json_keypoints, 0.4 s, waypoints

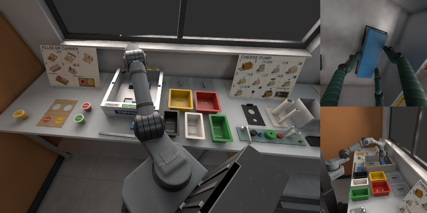R 687 -292 38, 14 -14 -98, 97 22 11, 82. Base. Head -42 52. Camera -3 118 740, 46 -41 -79, -67 -74 0
{"arm": {"points": [670.5, -274.8, 155.4, 637.9, -303.6, 32.5, 736.6, -280.7, 43.3]}, "base": [0.0, 0.0, 0.000], "head": [-0.734, 0.903]}

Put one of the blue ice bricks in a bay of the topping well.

{"arm": {"points": [669.4, -274.5, 151.9, 641.4, -302.3, 29.4, 731.2, -281.4, 39.3]}, "base": [-0.2, -0.2, 0.000], "head": [-0.736, 0.904]}
